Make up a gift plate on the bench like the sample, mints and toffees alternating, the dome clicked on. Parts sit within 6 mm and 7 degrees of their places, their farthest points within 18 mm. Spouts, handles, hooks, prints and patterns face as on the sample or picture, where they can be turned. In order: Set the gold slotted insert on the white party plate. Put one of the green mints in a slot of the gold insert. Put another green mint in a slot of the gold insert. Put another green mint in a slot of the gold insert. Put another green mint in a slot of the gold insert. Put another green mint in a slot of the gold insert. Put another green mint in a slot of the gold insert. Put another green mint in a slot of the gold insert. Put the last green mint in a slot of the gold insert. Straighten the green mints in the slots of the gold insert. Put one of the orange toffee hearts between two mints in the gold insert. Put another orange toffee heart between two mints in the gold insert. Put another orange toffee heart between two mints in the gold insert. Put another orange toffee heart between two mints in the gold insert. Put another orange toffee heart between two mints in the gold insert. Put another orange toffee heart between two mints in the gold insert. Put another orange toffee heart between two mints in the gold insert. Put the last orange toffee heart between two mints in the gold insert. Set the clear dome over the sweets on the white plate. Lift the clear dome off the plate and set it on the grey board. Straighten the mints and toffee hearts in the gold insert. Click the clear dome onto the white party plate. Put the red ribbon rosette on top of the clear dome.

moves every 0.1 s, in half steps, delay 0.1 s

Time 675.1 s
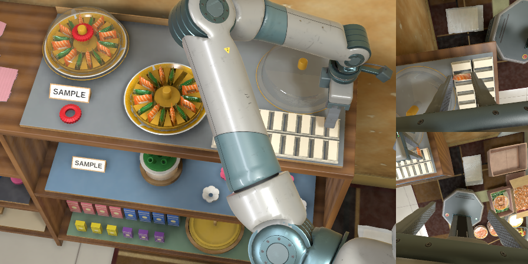C560 R605770386500600500588500453128e685726372 L572829449500600500485500401044e496727435

L431452521500440500500e428496464
L397462533500412500500
L373474544500390500500
L362486547500378500500
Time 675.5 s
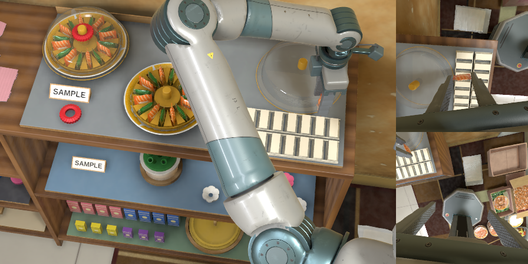C560 R605770386500600500588500453128e685726372 L561819453500600500521500402044e481726427

L358496548501374502500e398534446
L358500548501372502500e404542448
L356502549501372502500e411548448
L356500549501372502500e420550450
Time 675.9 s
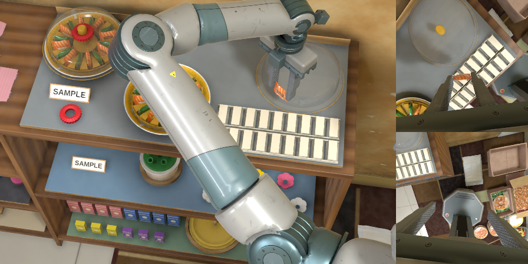C560 R605770386500600500588500453128e685726372 L537818461501600500580499440044e464734417

L354500549501372502500e428550452
L354500549501372502500e438554457
L354502549501372502500e446554461
L354502551501374504500e456554469
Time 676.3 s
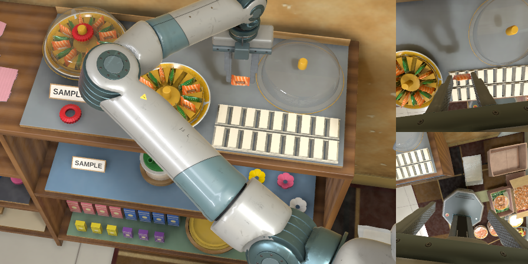C560 R604770386500600500588500453128e685726372 L513818470501600500600499509044e451744409

L358506548499376502500
L363510546501382502500
L390514537501404502500
L420514526501432504500
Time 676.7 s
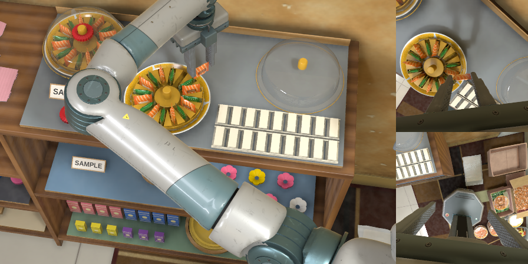C560 R605770386500600500588500453128e685726372 L490819478502600500570499571044e445754404

L456510512501462504500
L480506503501482504500
hold
hold
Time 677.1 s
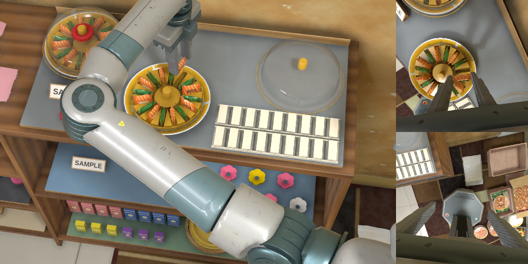C560 R605770386500600500588500453128e685726372 L483821480501600500552500585044e445755404

hold
L499524498
L499548498
L499560496
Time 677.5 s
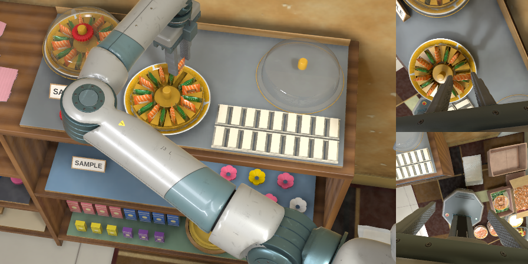C560 R605770386500600500588500453128e685726372 L483824480500600500552500586044e445756404

L499550496
L501532496
L501520496
L501512496
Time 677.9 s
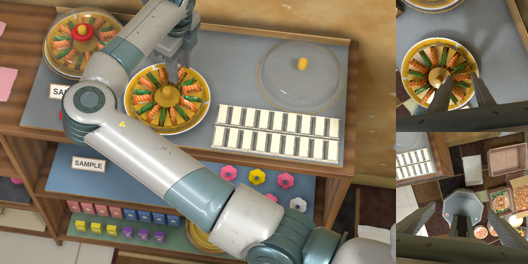C560 R604770386500600500588500453128e685726372 L482830480500600500552500585044e444758404

hold
hold
L499502498500500500509
hold
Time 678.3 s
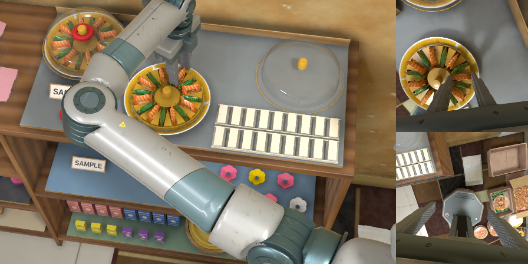C560 R605770386500600500588500453128e685726372 L482832480500600500552500585049e444759404

hold
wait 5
L500498494
hold
hold
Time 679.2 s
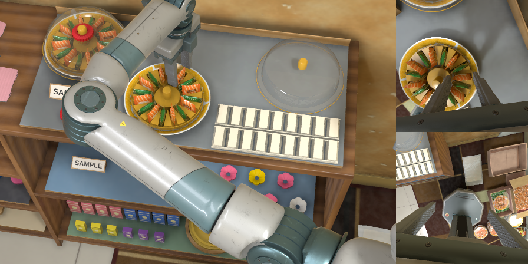C560 R605770386500600500588500453128e685726372 L482832480500600500552500585053e444759404

hold
L501474496
L503452497
L518446499500508500500
